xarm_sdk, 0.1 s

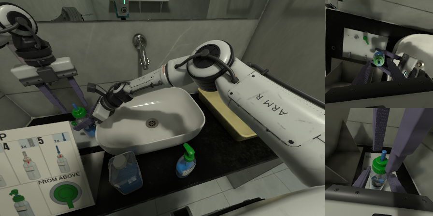R 548 242 94, 12 83 -54, 99 -15 0, 59. L 547 226 184, 0 0 -100, 34 -94 0, 59. Base. Camera 151 -22 460, 72 -19 -67, -26 -97 0
right.set_servo_cartesian([548.0, 242.3, 93.5, 179.9, -57.4, 81.7])
right.set_gripper_position(389)
left.set_servo_cartesian([546.8, 225.9, 184.1, 179.9, 0.1, 20.0])
left.set_gripper_position(393)
base.move(0.0, 0.0, 0.0)

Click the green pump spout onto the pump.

right.set_servo_cartesian([548.4, 242.2, 93.5, 179.6, -57.4, 82.0])
right.set_gripper_position(325)
left.set_servo_cartesian([551.4, 231.8, 211.1, 180.0, -0.6, 20.5])
base.move(-0.2, 0.0, 0.0)
